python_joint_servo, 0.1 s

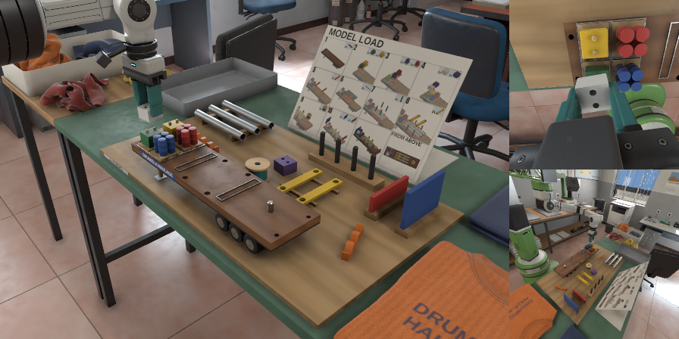R joints -75 77 91 109 -78 -93 -22, 718 135 170, 0 0 -100, -20 -98 0, 39. Torso joints 445. Base. Camera -16 -607 606, 73 46 -51, 52 -85 -2
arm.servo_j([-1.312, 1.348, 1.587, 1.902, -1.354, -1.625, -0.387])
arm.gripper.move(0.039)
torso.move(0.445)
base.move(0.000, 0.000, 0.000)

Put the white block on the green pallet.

arm.servo_j([-1.326, 1.338, 1.609, 1.925, -1.339, -1.613, -0.322])
arm.gripper.move(0.029)
